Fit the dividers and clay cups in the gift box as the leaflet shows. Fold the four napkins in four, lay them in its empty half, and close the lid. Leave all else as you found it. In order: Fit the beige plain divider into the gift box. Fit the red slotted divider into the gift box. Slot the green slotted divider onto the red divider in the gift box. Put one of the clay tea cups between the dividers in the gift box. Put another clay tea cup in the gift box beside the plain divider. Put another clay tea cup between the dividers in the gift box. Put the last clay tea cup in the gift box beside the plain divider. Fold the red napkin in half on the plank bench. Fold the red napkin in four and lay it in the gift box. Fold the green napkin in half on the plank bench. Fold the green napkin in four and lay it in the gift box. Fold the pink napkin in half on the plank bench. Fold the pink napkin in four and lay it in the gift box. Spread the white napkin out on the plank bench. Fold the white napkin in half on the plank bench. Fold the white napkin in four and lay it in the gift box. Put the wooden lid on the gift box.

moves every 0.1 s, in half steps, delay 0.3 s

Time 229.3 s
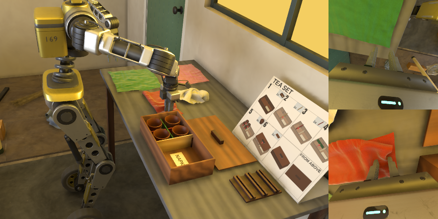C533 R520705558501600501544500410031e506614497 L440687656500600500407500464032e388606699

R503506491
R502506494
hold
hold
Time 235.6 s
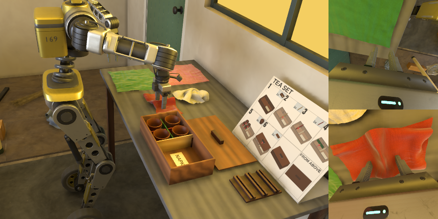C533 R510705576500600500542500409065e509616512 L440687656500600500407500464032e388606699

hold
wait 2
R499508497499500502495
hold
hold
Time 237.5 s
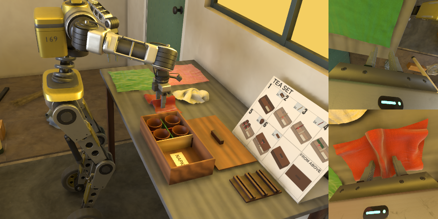C533 R510705576501600501541500409046e509616511 L440687656500600500407500464032e388606699

R499508497500500500495
hold
hold
hold
R498508499499500502496
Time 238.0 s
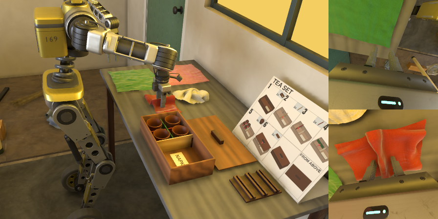C533 R510705576500600501542500409041e509617511 L440687656500600500407500464032e388606699

hold
hold
hold
R499508497500500500496
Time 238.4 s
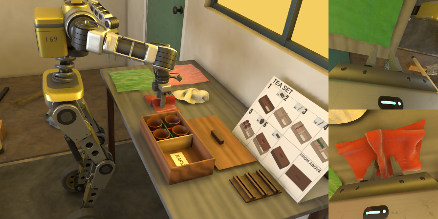C533 R510705576500600500541500409037e509617512 L440687656500600500407500464032e388606699

hold
hold
hold
R499508497500502500495
hold
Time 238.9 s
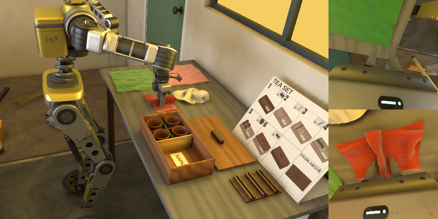C533 R510705576500600501542500409034e509617512 L440687656500600500407500464032e388606699

hold
R499508497499500502500
R499508497499500502496
hold
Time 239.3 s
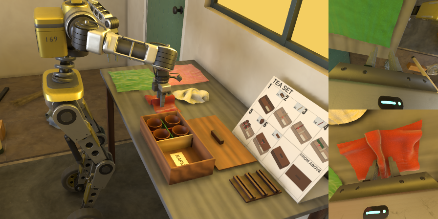C533 R510705576501600501541500409029e509617511 L440687656500600500407500464032e388606699

hold
hold
R498508499500500500495
hold
hold
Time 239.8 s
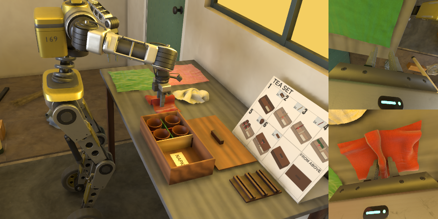C533 R510705576500600501541500409026e509617511 L440687656500600500407500464032e388606699

hold
R499508497499500502496
hold
hold
hold
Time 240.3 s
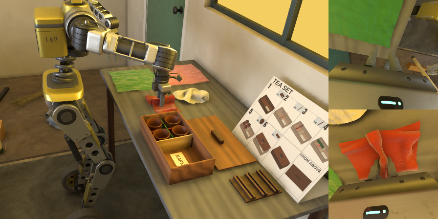C533 R510705576500600501541500409021e509617511 L440687656500600500407500464032e388606699

R499508497500500500496
hold
hold
hold
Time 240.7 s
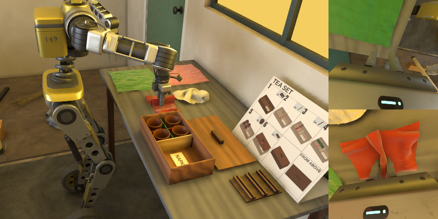C533 R510705576500600501541501409014e509617511 L440687656500600500407500464032e388606699

R499508497497500501496
hold
R499508497500500500500
hold
R499508497500500500497
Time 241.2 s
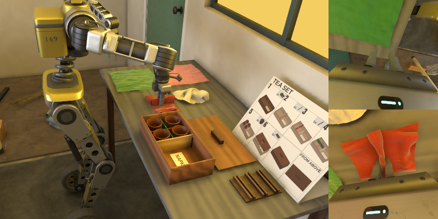C533 R510705576500600500541500409011e509617512 L440687656500600500407500464032e388606699

hold
hold
hold
hold
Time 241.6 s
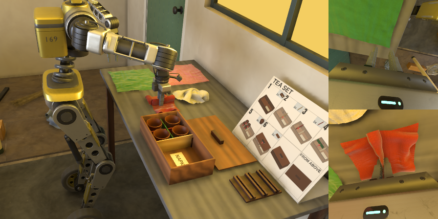C533 R510705576500600501542501409006e509617511 L440687656500600500407500464032e388606699

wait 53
R499506497
R499502497
R501496498
R501490498497502501495
R501482498
R500478500500500500500
R500478500
R500478500
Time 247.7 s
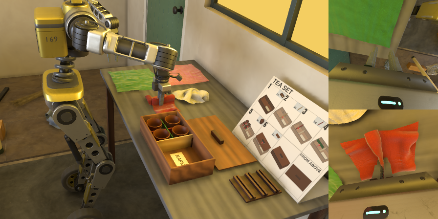C533 R510704575500600500541500409005e509616511 L440687656500600500407500464032e388607699

R499478502
R499478502
R500480500
R500484500499500502500
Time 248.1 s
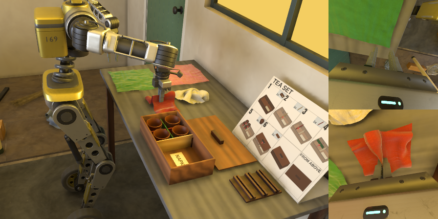C533 R510699575500600500541500409003e510613510 L440687656500600500407500464032e388606699

R500490500
R500494500
hold
hold
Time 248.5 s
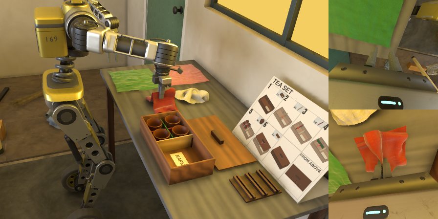C533 R510695576500600500541500409003e510611509 L440687656500600500407500464032e388606699

hold
R501496498
R501490498
R501482498e501480496
R501474498e501476496
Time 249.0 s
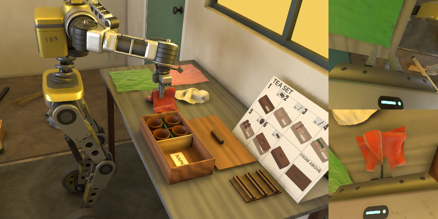C533 R510694576499600500541500409003e510611509 L440687656500600500407500464032e388606699

R499468496501500498500e499480489
R498466493
R496468486
R496468480500502500500
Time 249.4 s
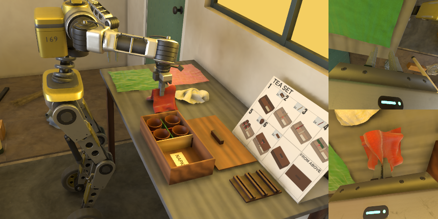C533 R510690575499600500541500409003e510608509 L440687656500600500407500464032e388607699

R495470473500504500500
R497474467500504500500
R497478467499504502500
R497480472499504502500
